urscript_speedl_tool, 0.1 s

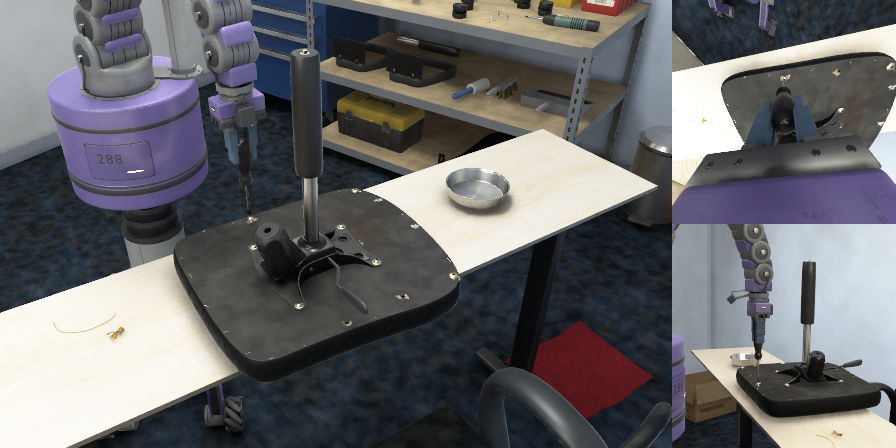R -191 604 1131, 1 100 -1, 85 -1 53, 29. Base. Camera 826, -1 57 82, 100 1 0

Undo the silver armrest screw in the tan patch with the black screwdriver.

speedl(in_tool([-0.002, 0.003, -0.002, -0.01, -0.03, 2.21]), a=5)
rq_move(255)
set_base([0.000, 0.000, 0.00])
